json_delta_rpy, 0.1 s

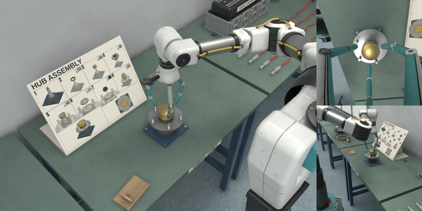R 509 -128 138, 0 0 -100, 82 -57 0, 76, tips 0 -44 200, 39 22 199, -38 22 200. Base. Camera -103 490 1043, 51 -48 -72, -68 -73 0

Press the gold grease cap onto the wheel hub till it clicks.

{"arm": {"position": {"x": 0.6, "y": 0.3, "z": 17.0}, "grip": 0.43}}
